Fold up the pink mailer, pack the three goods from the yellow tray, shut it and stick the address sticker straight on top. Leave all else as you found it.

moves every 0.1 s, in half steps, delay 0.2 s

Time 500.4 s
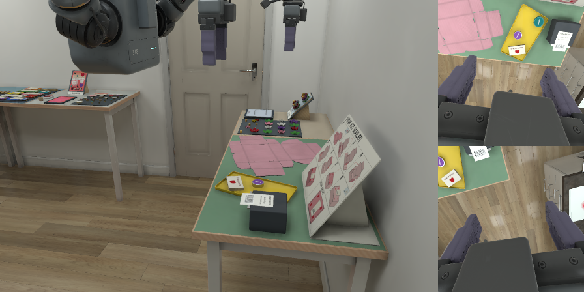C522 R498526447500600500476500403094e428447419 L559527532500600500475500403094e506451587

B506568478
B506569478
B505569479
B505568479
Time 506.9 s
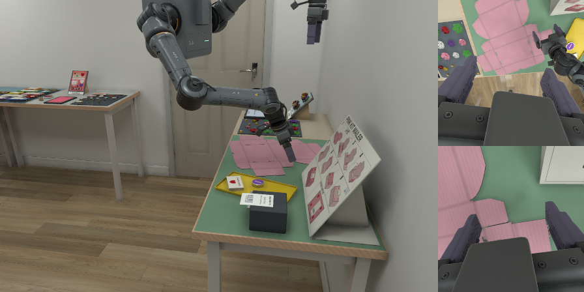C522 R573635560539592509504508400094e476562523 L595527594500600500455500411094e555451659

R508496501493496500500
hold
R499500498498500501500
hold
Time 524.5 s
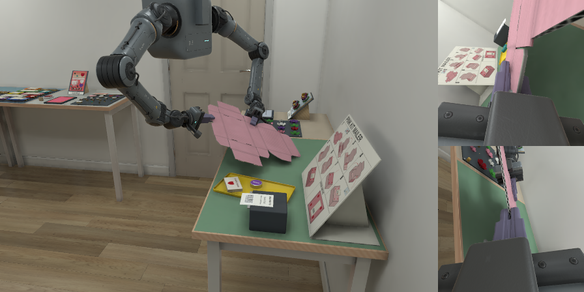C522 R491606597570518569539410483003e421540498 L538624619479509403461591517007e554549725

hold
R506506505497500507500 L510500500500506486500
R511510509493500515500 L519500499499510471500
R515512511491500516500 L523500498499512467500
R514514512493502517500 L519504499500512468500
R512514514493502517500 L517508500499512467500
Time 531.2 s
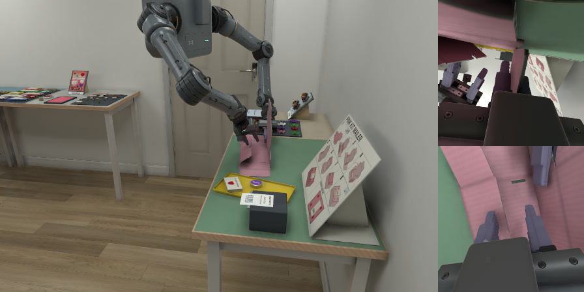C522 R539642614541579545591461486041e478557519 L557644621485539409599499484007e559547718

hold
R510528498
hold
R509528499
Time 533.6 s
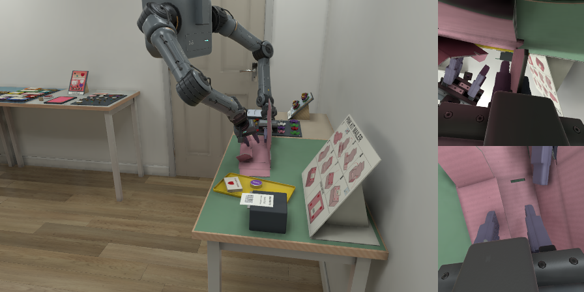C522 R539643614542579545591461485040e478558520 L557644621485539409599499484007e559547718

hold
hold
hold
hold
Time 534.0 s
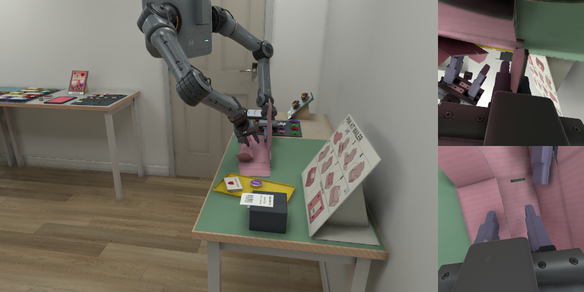C522 R540644614542579545591461485040e478558520 L557644621485539409599499484007e559547718

hold
hold
hold
hold
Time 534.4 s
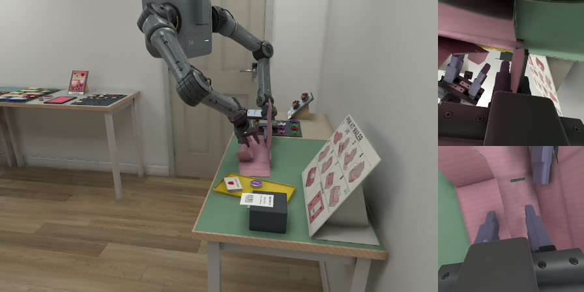C522 R540644614542579544591460485040e478558520 L557644621485539409599499484007e559547718

hold
hold
hold
hold
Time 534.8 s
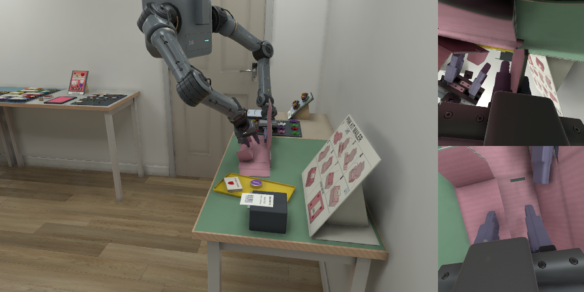C522 R540644614542579544591460485040e478558521 L557644621485539409599499484007e559547718

R494476495
R485434489499502498500e493470466
R471426472501504502500
R455442453504508509500
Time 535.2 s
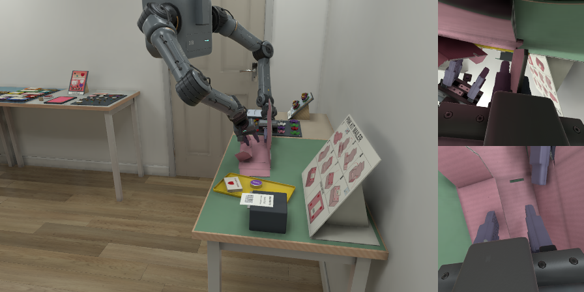C522 R539640613542579544590460485041e477557519 L557644621485539409599499484007e559547718

R438474439506514515500
R429498430507518520500
R424510426508516521500e428470453
R424510426507512520500e427464456
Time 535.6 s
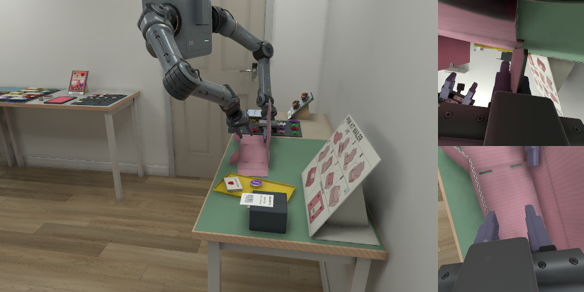C522 R528630602539581543592468476041e469550508 L556644621484539409599500483007e559547718

R422510427507508517500e425462462
R422512430506502515500
R427516431504500512500
R434528434504500512500
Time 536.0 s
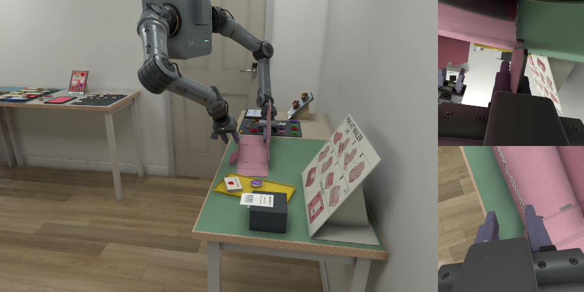C522 R511632586531584544593483467041e452542499 L556644621484539409599500483007e559547718

R458556447502504510500
R490576461503508508500
R533556477503508505500
R567526487502506503500e554516511
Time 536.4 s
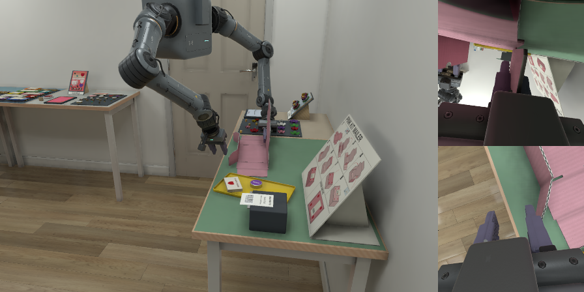C522 R500641573525585546593491465041e440537495 L556644621484539409599500483007e559547718

R583510500
R579506518498502501500
R553502548
R528500571
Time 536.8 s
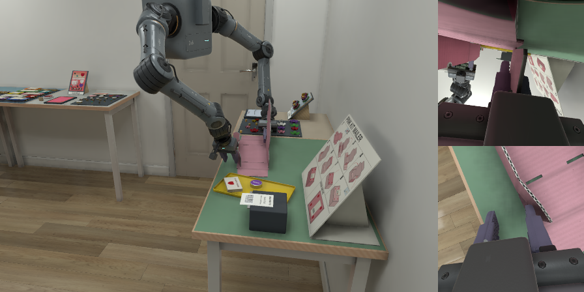C522 R514647571525585546592494461040e449542498 L556644621484539409599500483007e559547718

R506500586
R499500582
R496500549
hold
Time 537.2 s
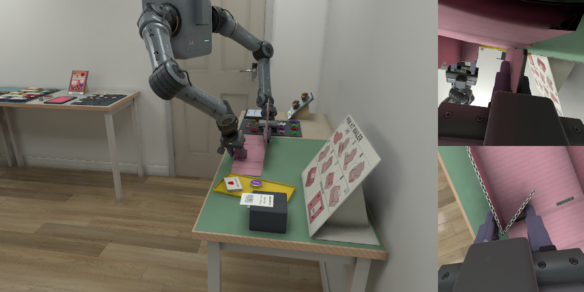C522 R519647587525585546592494461041e459548504 L556644621484539409599500483007e559547718

R500500500
R500500500500500500490
R500500500500500500490
R500500500500500500490
hold
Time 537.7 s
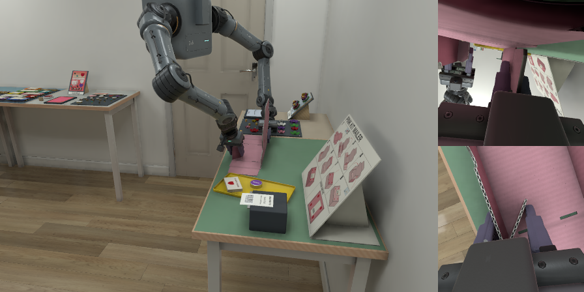C522 R519647591525585546592494461041e461551506 L556644621484539409599500483007e559547718

R500500500500500500490
R502500499500500500490
R502500499502500499490
Re504496499
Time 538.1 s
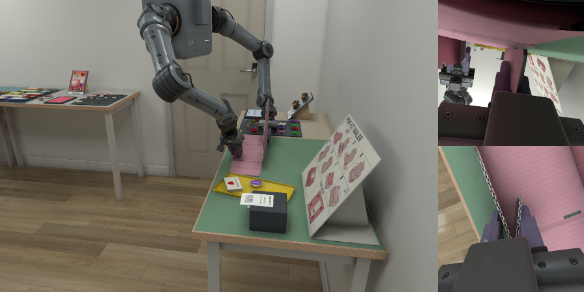C522 R519647591525585546592494461028e461551506 L556644621484539409599500483007e559547718

R503500500500502500521
hold
hold
hold
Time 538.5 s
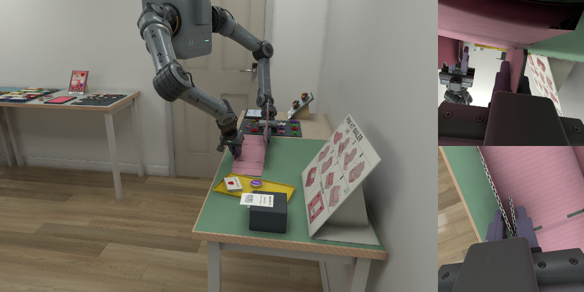C522 R519647590524585546592495461019e462550506 L556644621484539409599500483007e559547718

hold
hold
R497500495500502500500
R497500478503510505500
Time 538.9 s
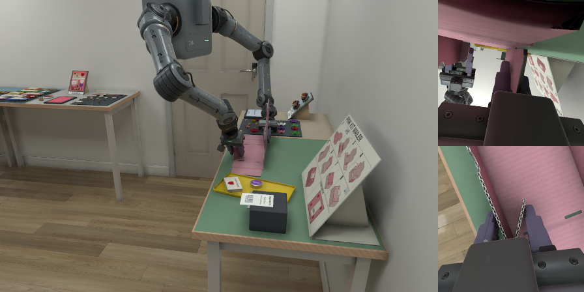C522 R519647591525585546592494461040e462550506 L556644621484539409599500483007e559547718

R499498460505518511500
R500498448506522513500
R506496449506524513500
R511496460506524513500
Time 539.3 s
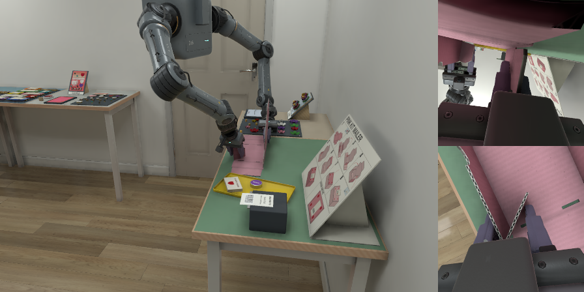C522 R519647586525585546589499454041e459549504 L556644621484539409599500483007e559547718

R516494467506524513500
R505494455508526514500
R498492438510530515460
R516496435512530514500 L497504500
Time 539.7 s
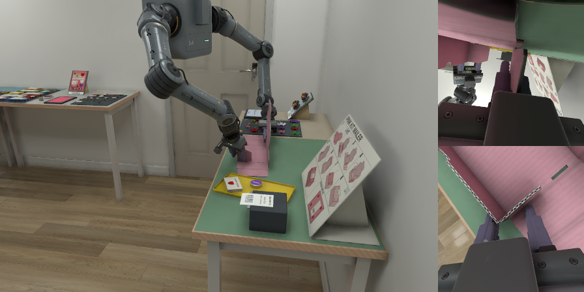C522 R521646577525585546579510439041e456547502 L556644621485539409599500483007e559547718

R549500444515530511500e510492498
R573500451520530511500
R582502453519528509500
R584502456519528509500
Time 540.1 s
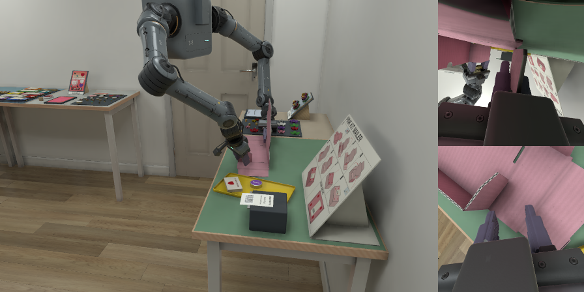C522 R526645564527583548561524424040e453544500 L556644621484539409599500483007e559547718

R585502460520530508500
R581504473520530508500
R575506492519530509500
R561504511519530509500
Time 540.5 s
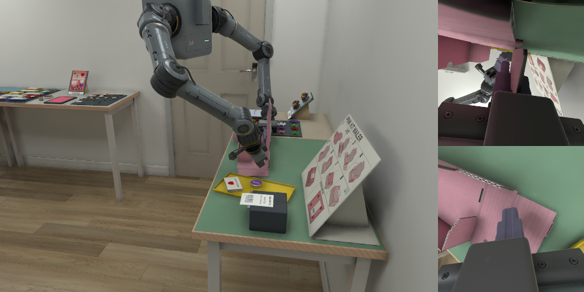C522 R542645555532578553544538418000e462547504 L556644621484539409599500483007e559547718

R546502527519530509500
R522502546519530509500
R500500556520530508500e474526508
R463500545517528507500e445520495
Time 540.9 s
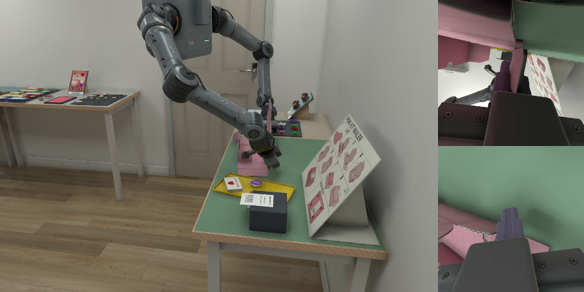C522 R558646555539572557521553418000e468553510 L556644621484539409599500483007e559547718

R432500528516526506500e420514483
R417502521516524506500
R421502526515520507500
R441500544510512503500
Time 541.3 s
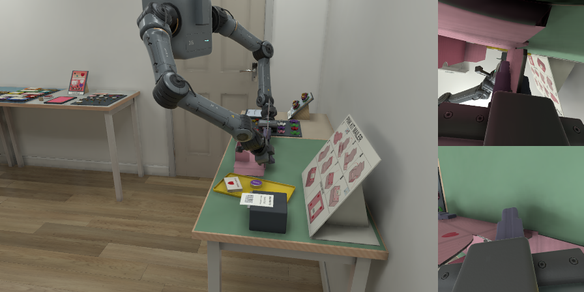C522 R552646565548567557498566425000e457557510 L556644621484539409598500483007e559547718

R465500561
R507500569
R540500565
R549498556
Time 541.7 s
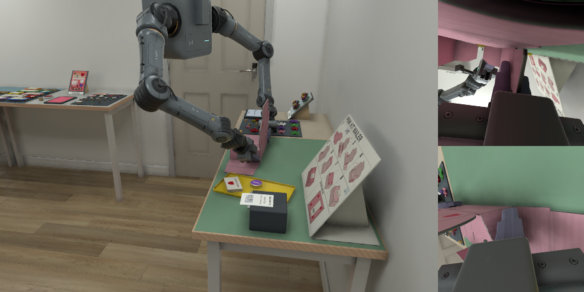C522 R539646574552564556488571430000e445560509 L556644621483539409598500482007e559547718

R539498556
R510498539
R484498519
R468498489e487484482
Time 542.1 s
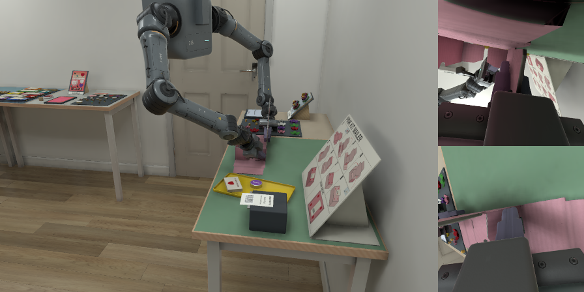C522 R548646580554565553486569429000e451563513 L557644625485540409599500484007e559546720

R464496452
R471486420506496498500
R475480405510500498540
R475474405517500496540
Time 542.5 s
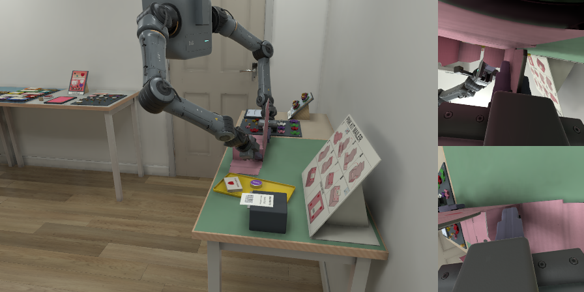C522 R542646575553564556488571431000e447560510 L556644622484539409599500483007e559547719

R475472408521500495540
R479474407524500496540
R480478412522500497528
R488486445513500498500
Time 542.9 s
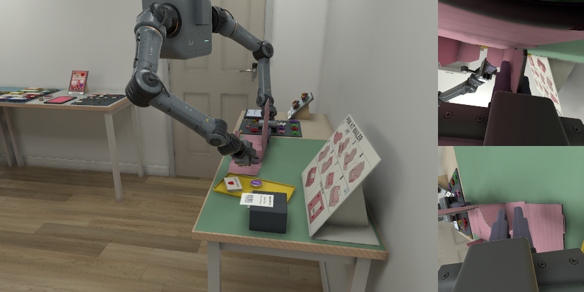C522 R537641557554557562490577437011e439553504 L556644621484539410598500483007e559547718

hold
hold
hold
R499500498500500500460
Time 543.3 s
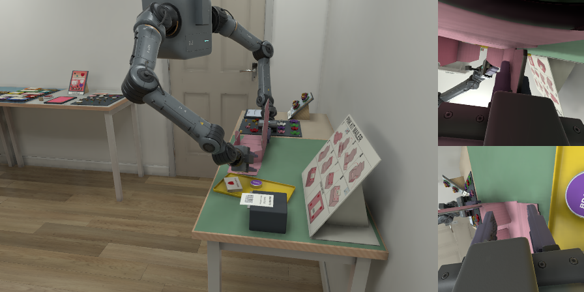C522 R534637542555548568491585448046e437551502 L556644621484539409598500483007e559547718

R499500498500500500460
R500502500500500500460
hold
R498500501500500500463
hold
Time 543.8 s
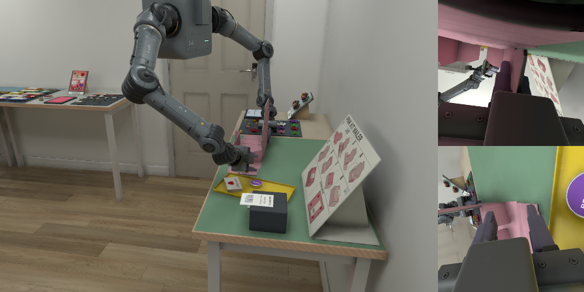C522 R534637542555548568491585448045e438551502 L556644621484539409598500483007e559547718

hold
hold
R501502504e503496498
R506514530491500501500e508502501
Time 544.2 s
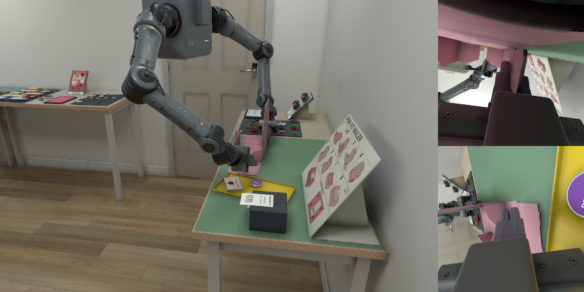C522 R534637543555548568491585448000e437551502 L556644621484539409598500483007e559547718

R513528557482500503500
R513534574479498505500
R513530574479498505500
R510522574481500504500
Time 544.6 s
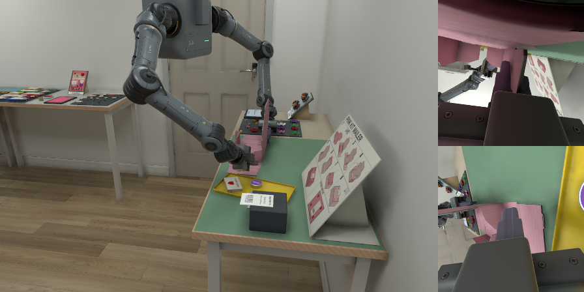C522 R535640549555552565490581443000e439552503 L556644621484539409598500483007e559547718

R504516573485500503500
R496510564491500501500
R491504553496500501500
R496502547
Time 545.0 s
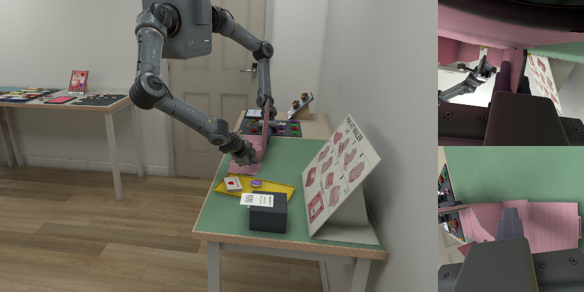C522 R538646566553563558489572432000e442557507 L556644621484539409598500483007e559547718

R509500545e518512512
R523500540
R533500533
R536500526
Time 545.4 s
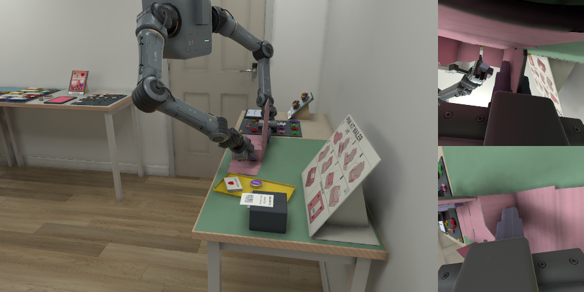C522 R537646577552564556488571430000e444560510 L556644621484539409599500483007e559547718

R535500522
R534498518
R529498514
R517500507
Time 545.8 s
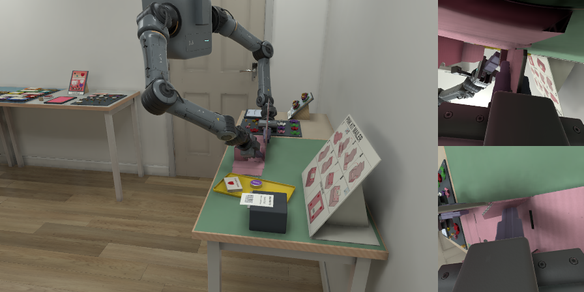C522 R544646582552564556488571430000e450563514 L556644621484539409599500483007e559547718

hold
hold
hold
hold
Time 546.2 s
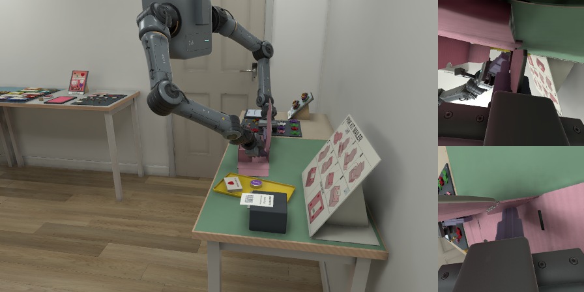C522 R549646585552564556488571430000e454565515 L556644621485539409599500483007e559547718

hold
R499500498
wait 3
R503500498
hold
R493500493
R479500483
R464500459
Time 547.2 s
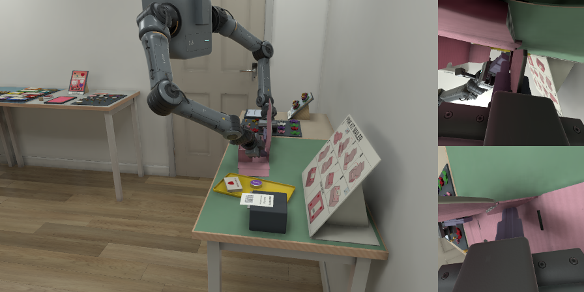C522 R549646584552564556488571430000e454564515 L556644621485539409599500484007e559547718

R460498433
R462490414504500499500e461462462
R469482407509500499540e464458462
R474474403515502497540e464462469
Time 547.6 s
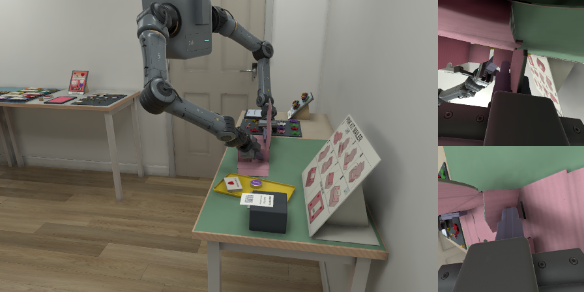C522 R544646578552564556488571430000e447561511 L556644621484539409599500483007e559547718

R475470405521502495540e466466475
R475474405523502494540e475472481
R480478409523500494528
R488486445515500497500
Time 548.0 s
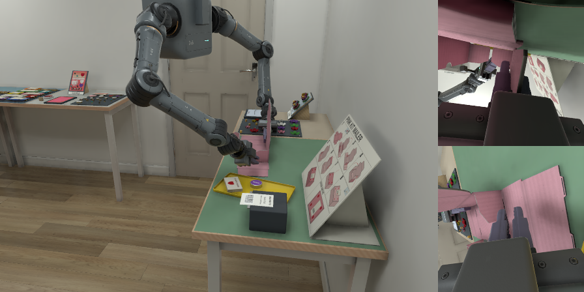C522 R536641555555556562489578439018e439553504 L556644621484539409599500483007e559547718

R496496483
hold
hold
R500500500
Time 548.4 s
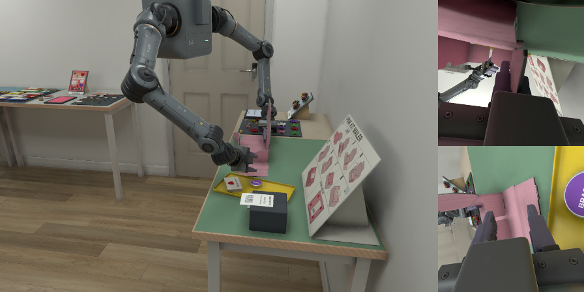C522 R534637542556548568491585448046e437550502 L556644621484539409599500483007e559547718

hold
R515498487503494500500 L498498501496500501500
R545492463507488500500 L500490503488500501500
R553488461506488498500 L503480505478500500500
R528492480 L505474507474500501500
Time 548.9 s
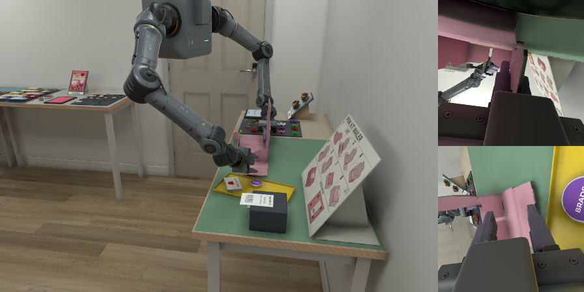C522 R536637540554546570493586449046e439550502 L556644622484537408599500483007e559547718

L497474510475500503500
L496478508477500502500
R505500521500500500500 L501484504481500501500
R508500560 L501492502
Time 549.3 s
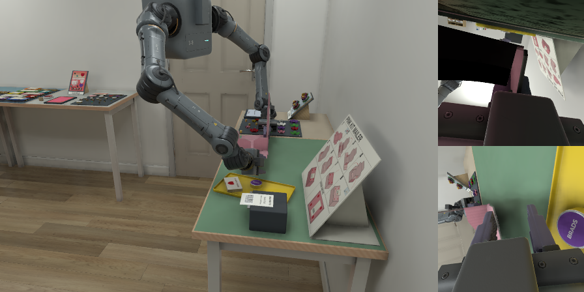C522 R541636536551545573495587450046e449550503 L556639623483522404599499483007e555551720

R505500570500502500500 L502502499502498499500
R502500538500506497500 L500510497509498499500
R501498512499508496500 L500514490513500498500
R501498509498508494500 L498514487513500498500
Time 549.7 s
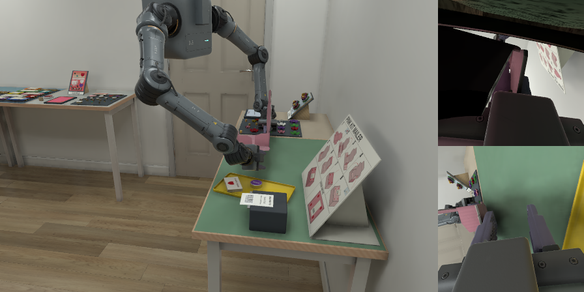C522 R542636546552545573495587450045e447553504 L557638624484518403599499483007e553554720

R501500516498508494500 L498514490513500498500
R502500523499510496500 L497518492515500497500
R504498534501510494500 L499518491515500497500
R504498544500510493500 L499520491516500499500
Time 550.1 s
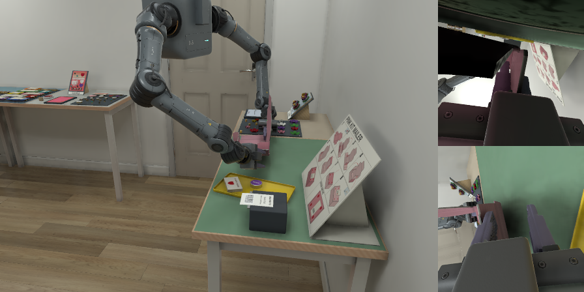C522 R542636549558543569495586450045e443554505 L556641622484529406599500483007e556550720

R503492549498510494500e482510505 L499514496513500498500
R503484554494510495500
R506482557490512492500
R504486561487514492500
